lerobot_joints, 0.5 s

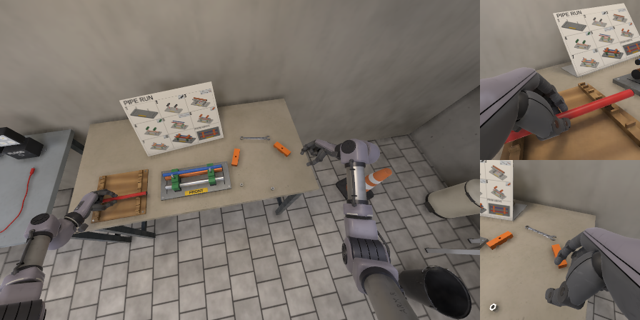R joints 27 19 78 50 -77 -2, 591 -293 153, -16 48 -86, 98 18 -9, 26, tips 15 18 124, 23 74 126, 5 43 74, -11 40 66, -27 38 59. L joints 2 49 51 126 -42 -62, 440 575 42, 35 -41 -84, -94 -16 -31, 9, tips 15 -34 124, 21 -58 125, 5 -58 126, -11 -40 61, -27 -38 55. Torso joints 608. Base. Head 0 63. Camera 223 0 853, 45 0 -89, 0 -100 0
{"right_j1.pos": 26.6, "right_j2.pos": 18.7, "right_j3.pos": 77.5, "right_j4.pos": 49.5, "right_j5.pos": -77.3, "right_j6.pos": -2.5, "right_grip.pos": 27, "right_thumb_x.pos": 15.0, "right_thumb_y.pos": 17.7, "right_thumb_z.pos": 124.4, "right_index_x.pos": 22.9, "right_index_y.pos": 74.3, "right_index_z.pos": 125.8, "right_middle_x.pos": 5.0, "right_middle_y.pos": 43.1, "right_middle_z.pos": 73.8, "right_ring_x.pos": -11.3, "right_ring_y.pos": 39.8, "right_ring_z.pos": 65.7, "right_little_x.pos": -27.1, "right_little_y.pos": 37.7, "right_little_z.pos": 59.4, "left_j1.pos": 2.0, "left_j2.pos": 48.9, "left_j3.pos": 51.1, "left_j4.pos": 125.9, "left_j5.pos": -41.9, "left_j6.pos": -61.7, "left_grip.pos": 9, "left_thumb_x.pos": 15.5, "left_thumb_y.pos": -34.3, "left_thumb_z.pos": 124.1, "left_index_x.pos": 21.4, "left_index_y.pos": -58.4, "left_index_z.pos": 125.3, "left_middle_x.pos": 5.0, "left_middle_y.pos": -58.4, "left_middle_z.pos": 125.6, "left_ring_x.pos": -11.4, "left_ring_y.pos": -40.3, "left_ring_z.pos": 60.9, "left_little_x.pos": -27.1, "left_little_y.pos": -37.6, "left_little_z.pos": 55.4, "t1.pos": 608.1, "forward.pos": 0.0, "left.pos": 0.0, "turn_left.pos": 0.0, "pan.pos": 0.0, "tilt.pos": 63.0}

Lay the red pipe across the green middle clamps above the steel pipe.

{"right_j1.pos": 26.6, "right_j2.pos": 18.8, "right_j3.pos": 77.5, "right_j4.pos": 49.6, "right_j5.pos": -77.3, "right_j6.pos": -2.5, "right_grip.pos": 27, "right_thumb_x.pos": 15.1, "right_thumb_y.pos": 17.3, "right_thumb_z.pos": 124.4, "right_index_x.pos": 23.2, "right_index_y.pos": 74.7, "right_index_z.pos": 125.8, "right_middle_x.pos": 5.0, "right_middle_y.pos": 43.5, "right_middle_z.pos": 73.6, "right_ring_x.pos": -11.3, "right_ring_y.pos": 39.8, "right_ring_z.pos": 65.6, "right_little_x.pos": -27.3, "right_little_y.pos": 37.8, "right_little_z.pos": 59.3, "left_j1.pos": -8.3, "left_j2.pos": 59.4, "left_j3.pos": 76.1, "left_j4.pos": 116.3, "left_j5.pos": -39.8, "left_j6.pos": -34.9, "left_grip.pos": 0, "left_thumb_x.pos": 16.4, "left_thumb_y.pos": -49.9, "left_thumb_z.pos": 118.5, "left_index_x.pos": 20.5, "left_index_y.pos": -51.6, "left_index_z.pos": 122.6, "left_middle_x.pos": 5.0, "left_middle_y.pos": -50.3, "left_middle_z.pos": 122.2, "left_ring_x.pos": -11.5, "left_ring_y.pos": -41.3, "left_ring_z.pos": 56.9, "left_little_x.pos": -27.2, "left_little_y.pos": -38.9, "left_little_z.pos": 51.8, "t1.pos": 608.0, "forward.pos": 0.0, "left.pos": 0.0, "turn_left.pos": 0.0, "pan.pos": -0.1, "tilt.pos": 63.0}
